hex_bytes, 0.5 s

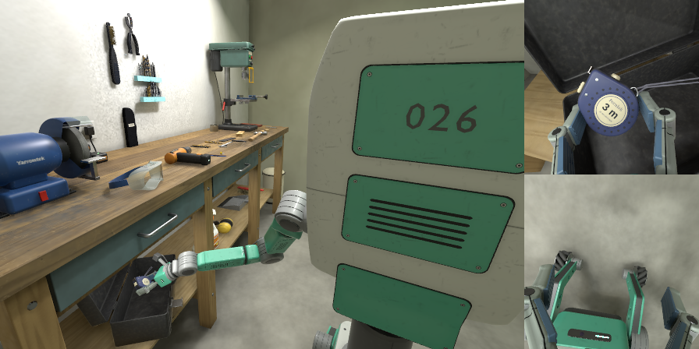R 546 759 910, 0 100 0, 90 0 -44, 116. L -462 760 843, -86 51 1, 1 -2 100, 64. Base. Camera 958, 1 31 95, 100 -3 0

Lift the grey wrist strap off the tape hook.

8008008008008008000005878B4B049193E57259AC8007FC800
